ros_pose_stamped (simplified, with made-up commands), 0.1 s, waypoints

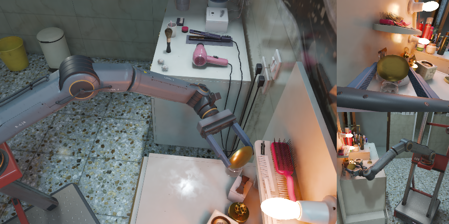R 733 -521 104, -17 -97 -17, -98 18 -1, 91. Camera 258 -748 826, 42 53 -73, 78 -62 0
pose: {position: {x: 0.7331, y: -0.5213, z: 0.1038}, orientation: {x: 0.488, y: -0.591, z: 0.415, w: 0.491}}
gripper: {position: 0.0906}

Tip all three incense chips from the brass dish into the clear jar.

pose: {position: {x: 0.7271, y: -0.5167, z: 0.1094}, orientation: {x: 0.491, y: -0.595, z: 0.410, w: 0.487}}
gripper: {position: 0.0780}
